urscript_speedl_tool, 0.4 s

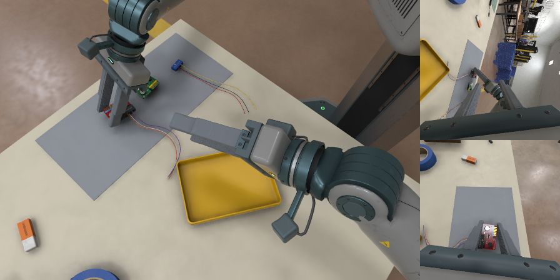R -210 619 374, -35 89 -29, -63 0 77, 39. L -17 437 238, -81 36 47, -46 -88 -12, 54. Camera 657, 3 89 45, 100 -3 0

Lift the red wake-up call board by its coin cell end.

speedl(in_tool([0.068, -0.007, -0.130, 0.39, -0.16, 0.34]), a=5) # right
rq_move(255) # right
speedl(in_tool([-0.076, 0.039, 0.124, 0.15, 0.13, 0.48]), a=5) # left
rq_move(198) # left
